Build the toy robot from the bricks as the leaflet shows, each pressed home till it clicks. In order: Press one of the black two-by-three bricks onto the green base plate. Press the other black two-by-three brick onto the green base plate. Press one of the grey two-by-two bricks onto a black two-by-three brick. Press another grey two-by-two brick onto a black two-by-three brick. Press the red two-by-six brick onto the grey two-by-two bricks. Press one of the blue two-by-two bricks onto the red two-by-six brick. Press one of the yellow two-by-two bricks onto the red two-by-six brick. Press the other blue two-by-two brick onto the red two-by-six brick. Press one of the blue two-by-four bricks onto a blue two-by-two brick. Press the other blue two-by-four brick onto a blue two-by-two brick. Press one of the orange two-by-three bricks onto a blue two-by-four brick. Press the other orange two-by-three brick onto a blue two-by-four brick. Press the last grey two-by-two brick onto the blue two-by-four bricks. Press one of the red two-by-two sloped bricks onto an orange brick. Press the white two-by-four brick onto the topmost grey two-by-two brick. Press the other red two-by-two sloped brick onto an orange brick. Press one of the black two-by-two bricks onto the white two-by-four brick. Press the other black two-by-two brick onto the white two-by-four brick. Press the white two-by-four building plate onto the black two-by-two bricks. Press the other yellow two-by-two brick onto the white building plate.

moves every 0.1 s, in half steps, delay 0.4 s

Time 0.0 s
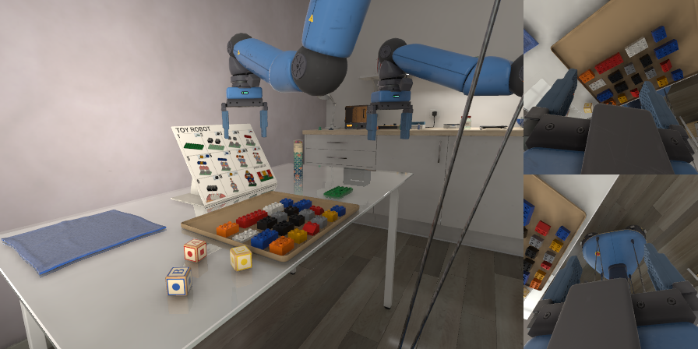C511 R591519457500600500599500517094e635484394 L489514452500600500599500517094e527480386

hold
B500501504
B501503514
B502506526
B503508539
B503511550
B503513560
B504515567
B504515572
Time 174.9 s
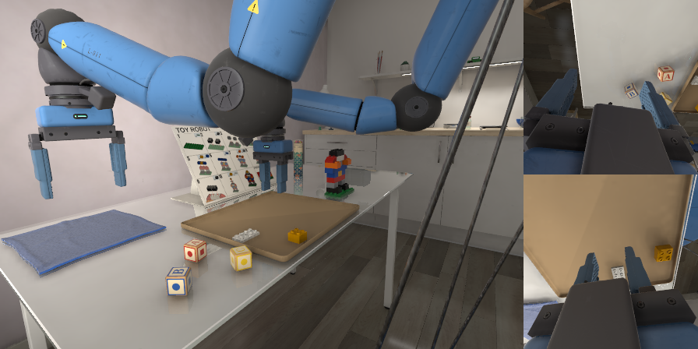C511 R506550432501600500578500437041e579498402 L428529365500600500572500570094e496495332

R480534474
R491522491
hold
hold
hold
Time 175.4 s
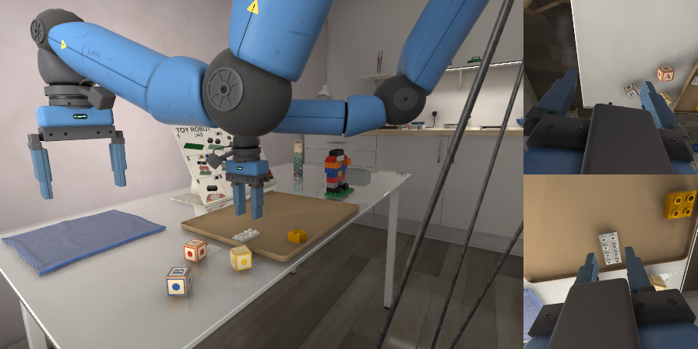C511 R490560412501600500578500437041e569495398 L428529365500600500572500570094e496495332

hold
R500518500
R500536500
R500538500
R500530500
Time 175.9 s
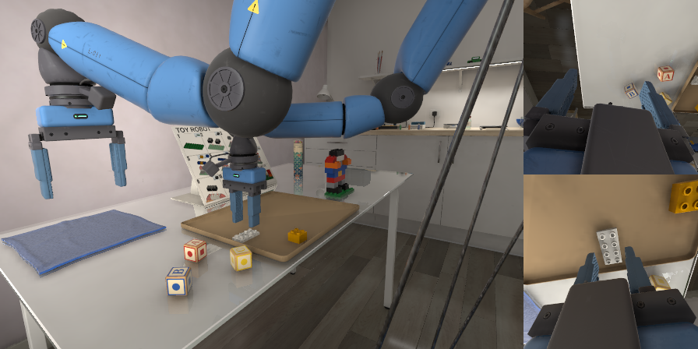C511 R489562411500600500578500437041e568494398 L428529365500600500572500570094e496495332

R500516500
R500504500
hold
hold
R502500501500498500460
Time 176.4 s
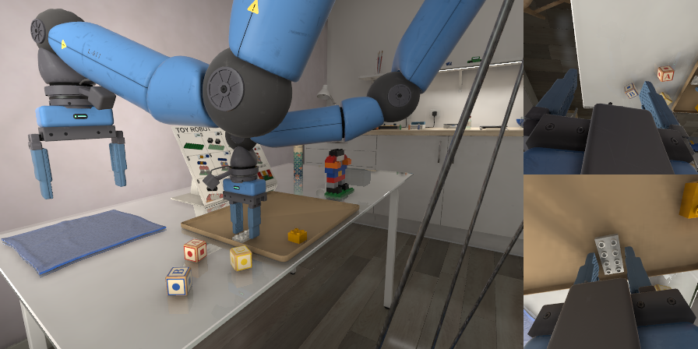C511 R489570411500600500578500437041e566493398 L428529365500600500572500570094e496495332

hold
R500500500500500500500
hold
hold
hold
hold
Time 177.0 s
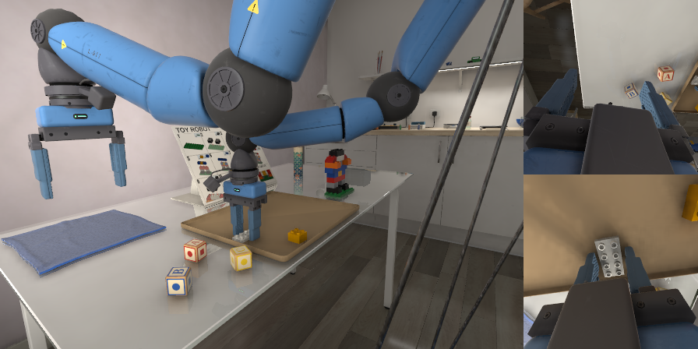C511 R489571411500600500578500438041e566493398 L428529365500600500572500570094e496495332

hold
R500478500
R504458502
R517444520
R533440541
R547448562
R559460574
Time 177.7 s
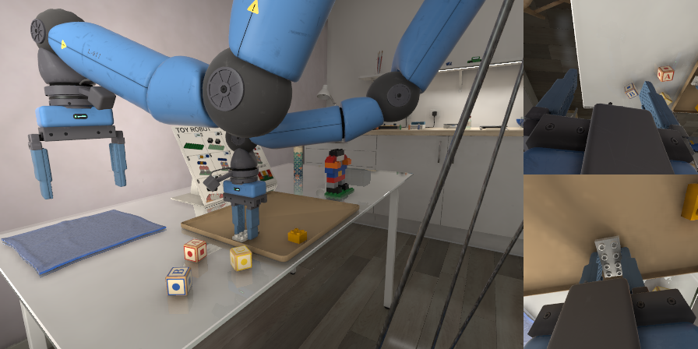C511 R489567411500600500578500438031e567494398 L428529365500600500572500570094e496495332

R563466579
R562468581
R564468582
R564468582501502498500
R562468581
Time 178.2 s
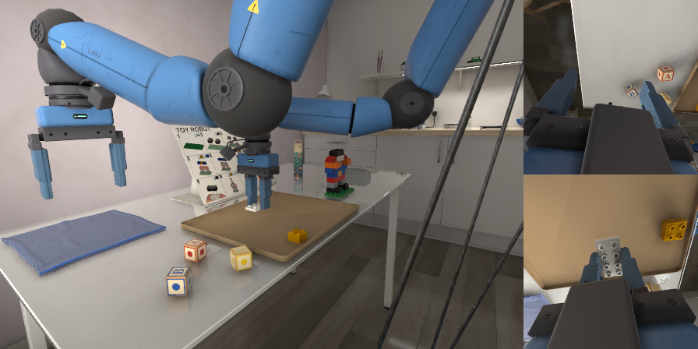C511 R501554426499600500578500438031e578498401 L428529365500600500572500570094e496495332

R562468581
R564468582
R562468581
R561466583
R562466581
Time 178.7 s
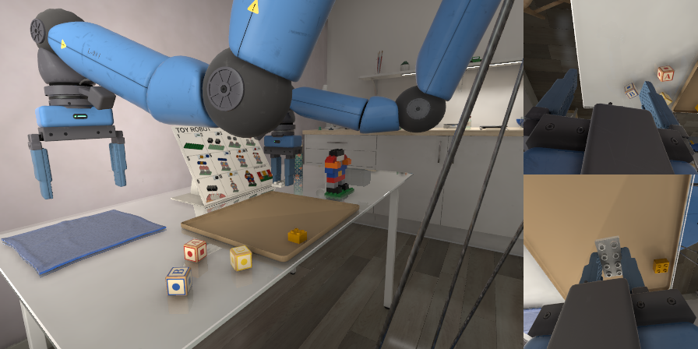C511 R518545448500600500578500437031e585499406 L428529365500600500572500570094e496495332

R562468581
R562468581
R560468580502500501500
R560466582504500502500
R562468581506502501500
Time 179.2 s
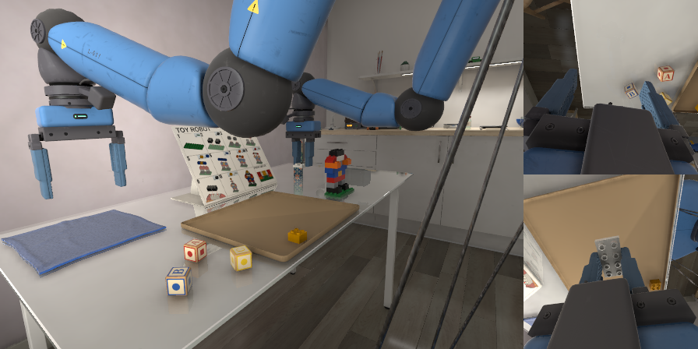C511 R533537468500600500578500437031e587499412 L428529365500600500572500570094e496495332

R562472581
R562478581
R564480582498500499500
R561486578496500498500
R556494571497500496500
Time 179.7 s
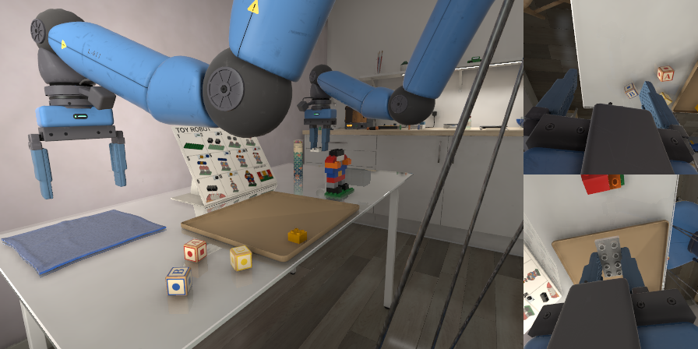C511 R550528490498600502577502437031e589495424 L428529365500600500572500570094e496495332

R543506553499500497500
R528512534
R512510515
hold
hold
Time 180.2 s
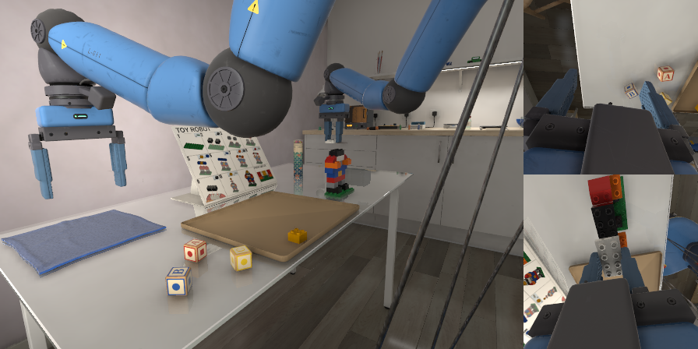C511 R568524513500600500577500436031e592487441 L428529365500600500572500570094e496495332

hold
hold
R500510500
R500520500
R500520500
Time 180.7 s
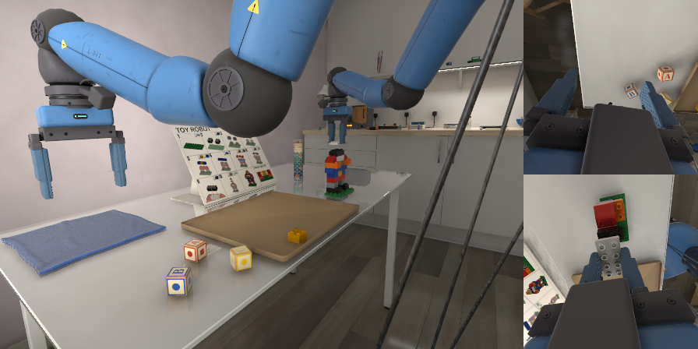C511 R571526516500600500577500437031e593486442 L428529365500600500572500570094e496495332

R500516500
R500514500
R500512500
R501514498
R501520498
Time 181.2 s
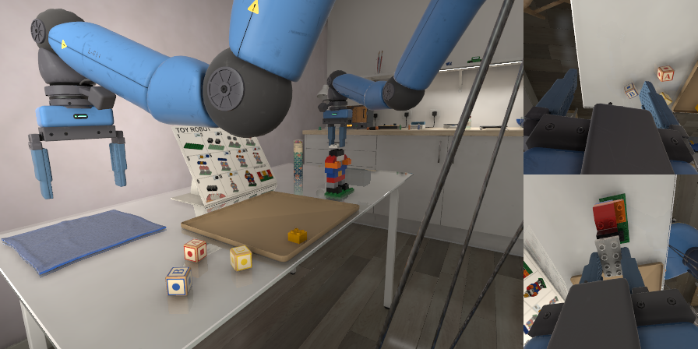C511 R570529516500600500577500436031e593487441 L428529365500600500572500570094e496495332

R501526498
R501530498
R501520498
R501504498
R500502500
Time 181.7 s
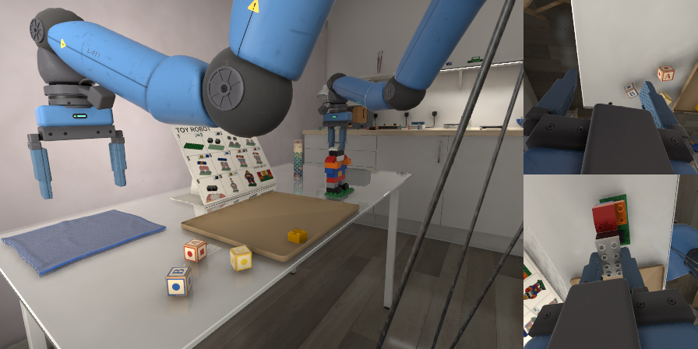C511 R571531516500600501577501437031e593487441 L428529364500600500572500570094e496495332

hold
R501502498
hold
hold
hold
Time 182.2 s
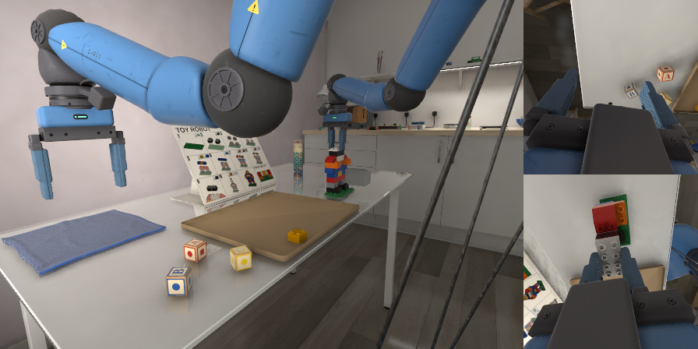C511 R570532517500600500577500436031e593487441 L428529365500600500572500570094e496495332

R501510498
R501516498
R501524498
R501530498
R501518498
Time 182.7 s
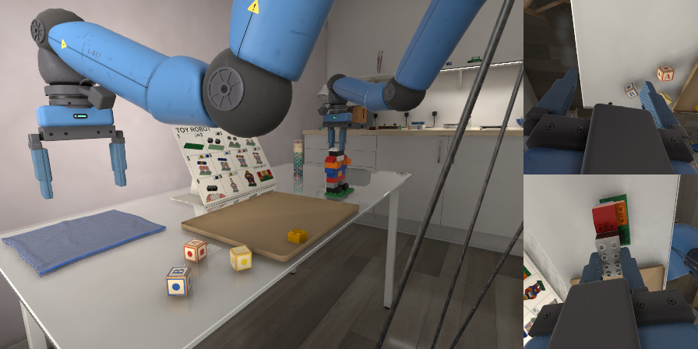C511 R570532516500600501577500436031e593487441 L428529365500600500572500570094e496495332

R501506498
R500502500
hold
hold
hold
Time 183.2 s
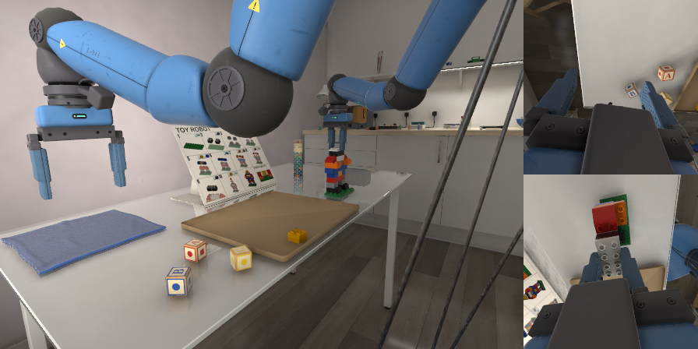C511 R571532516500600501577501436031e593487441 L428529364500600500572500570094e496495332

hold
R500502500498500499510
hold
R501502498
hold
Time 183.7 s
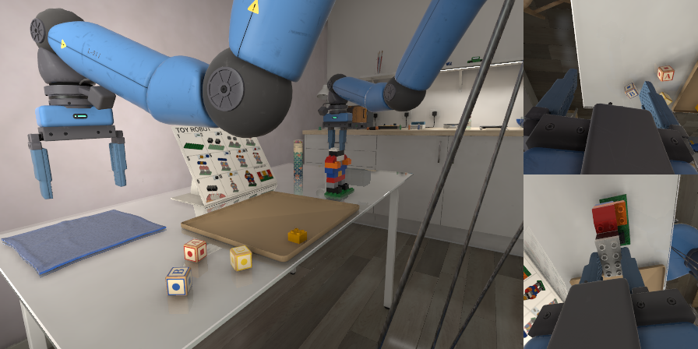C511 R571532516500600501577501436031e593487441 L428529365500600500572500570094e496495332

hold
hold
R500492500
R500476500
R495462488502500501500
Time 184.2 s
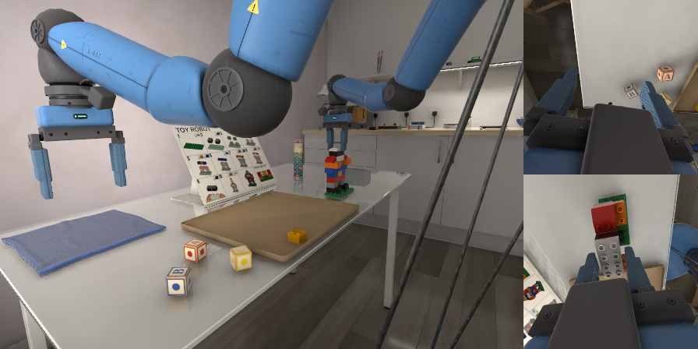C511 R571532516500600500577500436041e593487441 L428529365500600500572500570094e496495332

R480462459505500503500
R466474429507500504500
R457488411509500505500
R456502406507500504500
R454514405505502503500
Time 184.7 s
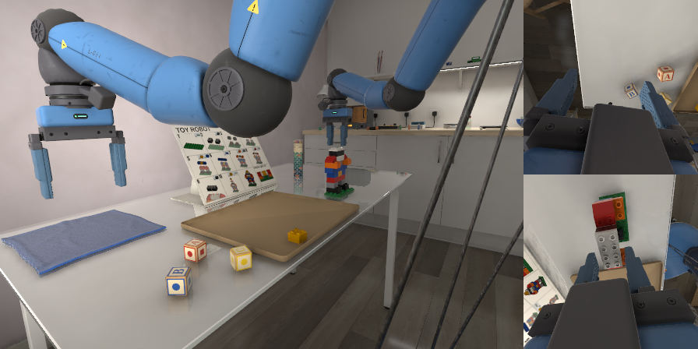C511 R569526512499600502577502437041e593489438 L428529365500600500572500570094e496495332

R456524406501502503500
R457530407497500501500
R458532405494500499500
R458534405492502498500
R460534406490502497500
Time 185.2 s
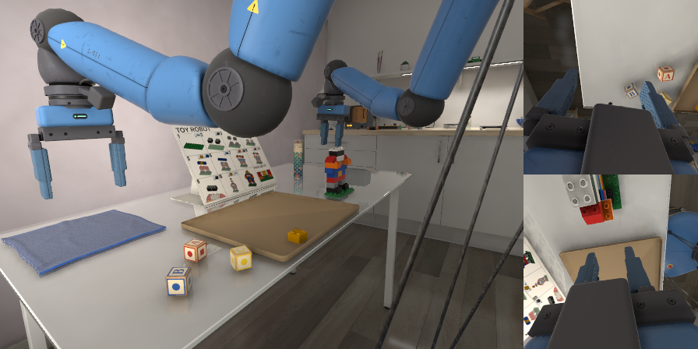C511 R558526490496600508577508436041e593497421 L428529365500600500572500570094e496495332

R460534406491502495500
R459536408493500496500
R457536409496500498500
R457534409
R459534408497502501500
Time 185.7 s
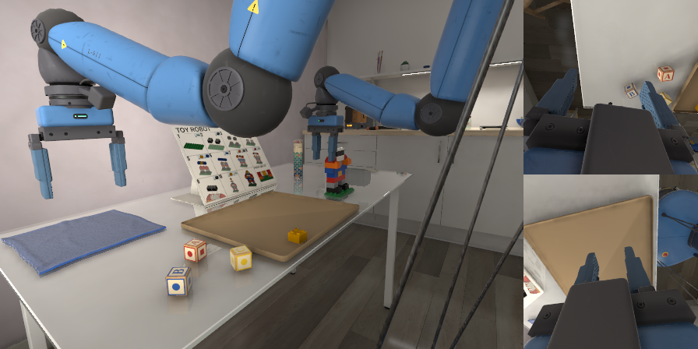C511 R545536462499600502576502435041e596502404 L428529365500600500572500570094e496495332

R459534408
R458534409
R458536409
R457536409
R458536409499502502500
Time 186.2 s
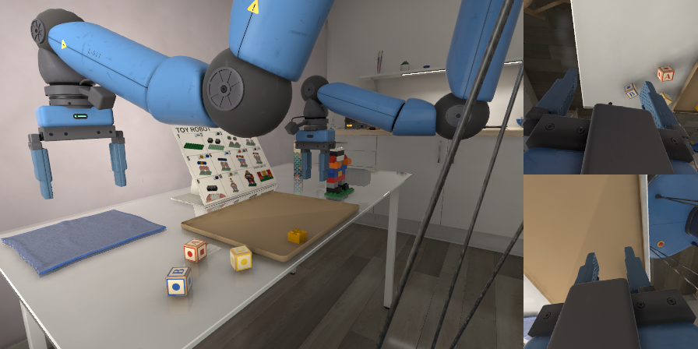C511 R534545436500600500575500434041e600503396 L428529365500600500572500570094e496495332

R459538417
R465540428
R477540452
R489534477
R496518491
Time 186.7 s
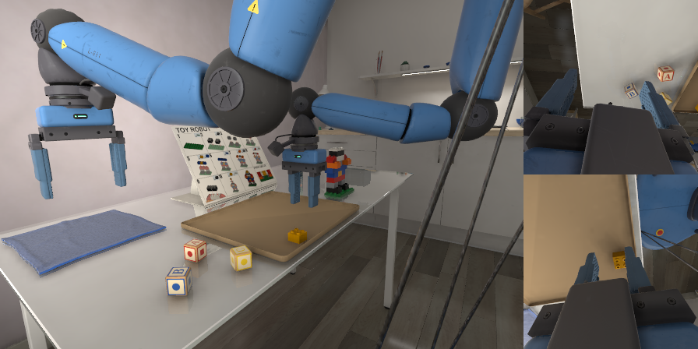C511 R522556412500600500575500434041e600503393 L428529365500600500572500570094e496495332

hold
R500498500500500500500
hold
hold
R500514500
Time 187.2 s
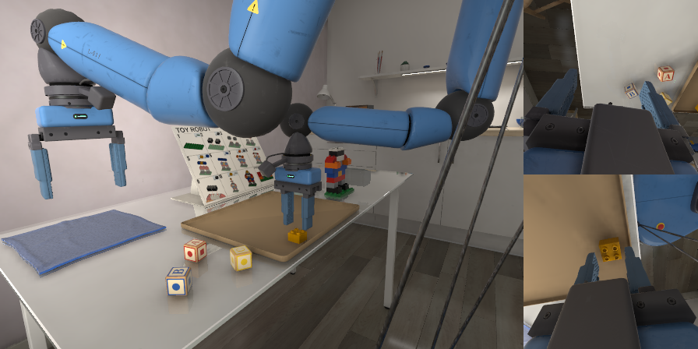C511 R519562405500600500575500434041e598503392 L428529365500600500572500570094e496495332

R500526500
R500526500
R500520500
R500512500
hold
hold
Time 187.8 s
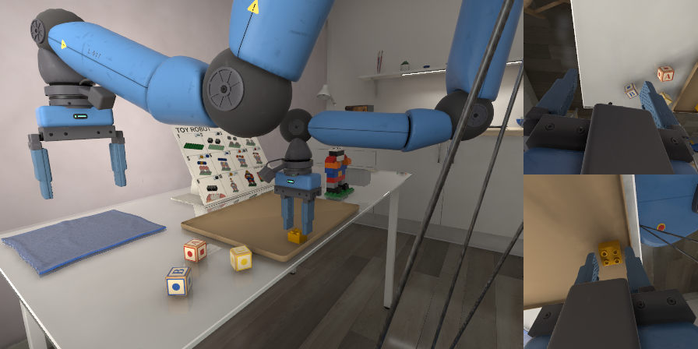C511 R519567405500600500575500434041e598503392 L428529365500600500572500570094e496495332

R500500500500500500460
hold
hold
hold
hold
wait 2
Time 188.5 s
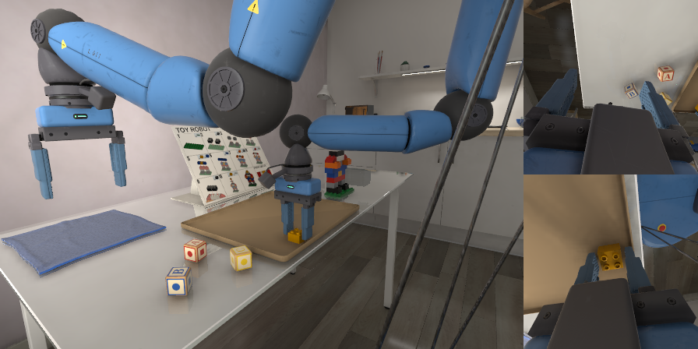C511 R519568405500600500575500434035e598503392 L428529365500600500572500570094e496495332

hold
R500478500
R503456504
R512442524
R522438549
R532444570
R540456585
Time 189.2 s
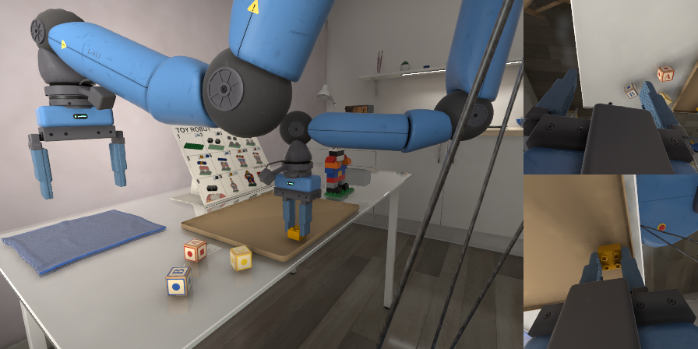C511 R519565405500600500575500434031e598503392 L428529365500600500572500570094e496495332

R543462591501498498500
R543462593
R543462593
R543462593
R543462593
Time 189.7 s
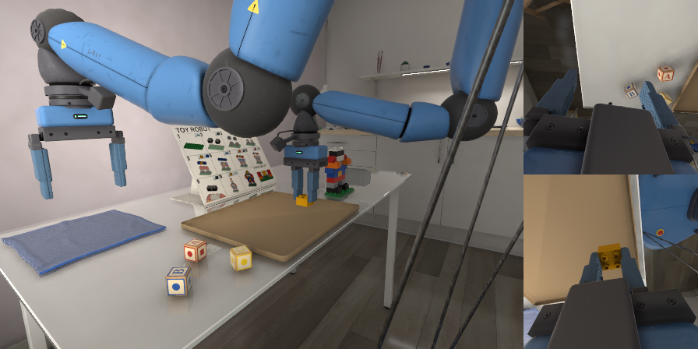C511 R527550422500600499575500434031e601503393 L428529365500600500572500570094e496495332

R543462593502498501500
R542462595505498503500
R541462597507498504500
R539462596509498505500
R540462594511500505500
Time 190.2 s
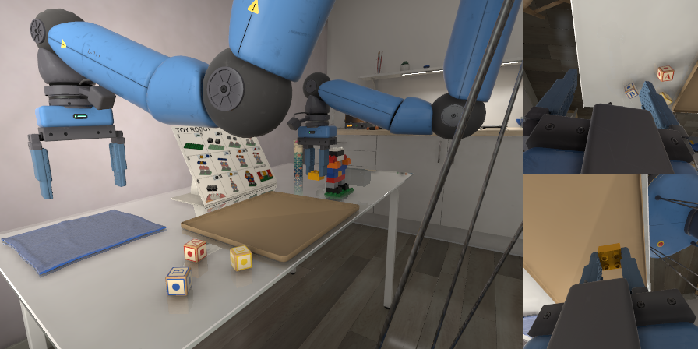C511 R540539450499600500576500435031e598503399 L428529365500600500572500570094e496495332

R542462595510500503500
R542462595509498500500
R542464595509498500500
R543468596
R545472597503500499500
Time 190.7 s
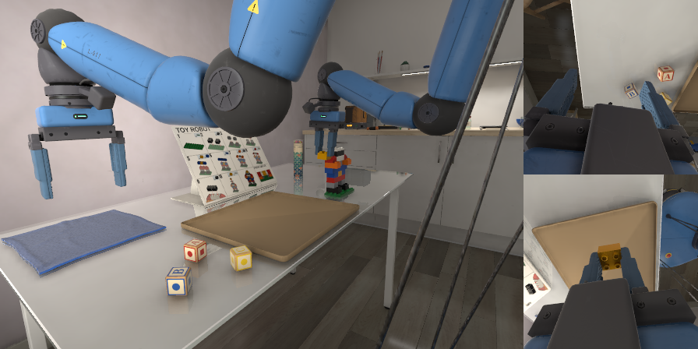C511 R550530473495600506576508436031e596501407 L428529365500600500572500570094e496495332

R544478594500500496500
R543486591494500495500
R541492583489500495500
R530504560489500495500
R520512537489500495500
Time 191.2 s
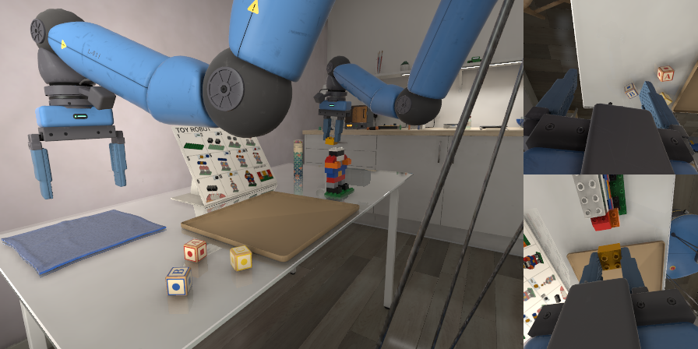C511 R563521502496599510577510437030e593494428 L428529365500600500572500570094e496495332

R510510516493500496500
hold
hold
hold
hold
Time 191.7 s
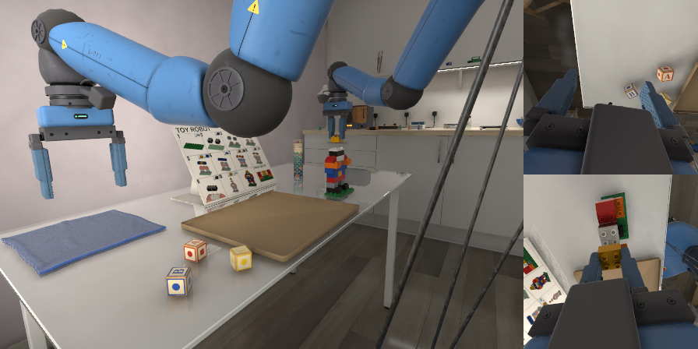C511 R570522517500600500577500436031e592486442 L428529365500600500572500570094e496495332

hold
R500510500
R501520498
R501520498
R501516498
R500514500
